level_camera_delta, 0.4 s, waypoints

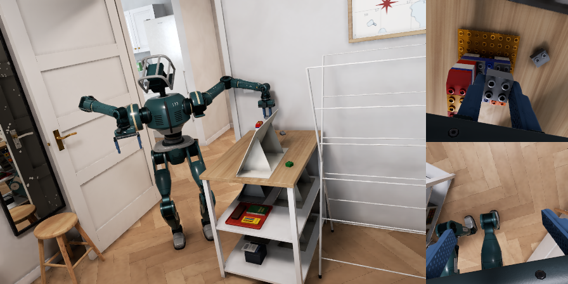R -565 533 1648, 0 100 0, -98 0 -21, 110. L 292 629 2174, -1 100 -1, 87 1 -50, 30. Base. Camera 1531, -6 33 94, 99 17 0

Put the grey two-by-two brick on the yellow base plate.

L519579522501489499470 B500500500
